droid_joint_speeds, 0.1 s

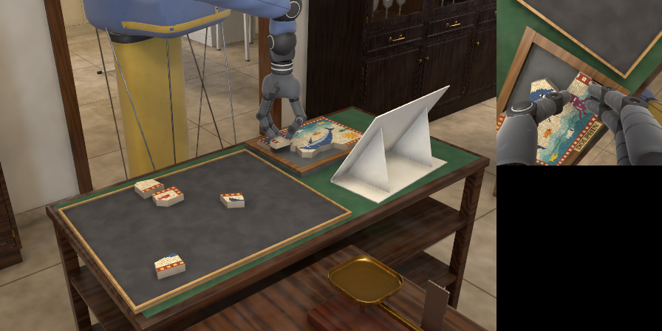R joints 92 50 -111 112 -71 -7 -40, 670 -304 74, 0 0 -100, -98 -18 0, 26, tips 0 -25 176, 15 23 179, -15 23 178. Torso joints 774. Camera 1422 -1536 710, -51 73 -46, 82 57 -2

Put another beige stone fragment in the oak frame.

[-0.02, -0.01, 0.00, -0.02, 0.02, -0.02, -0.01, 0.93, 0.000, 0.000, 0.000, 0.000, 0.000, 0.000, 0.000, 0.000, 0.000, 0.000]
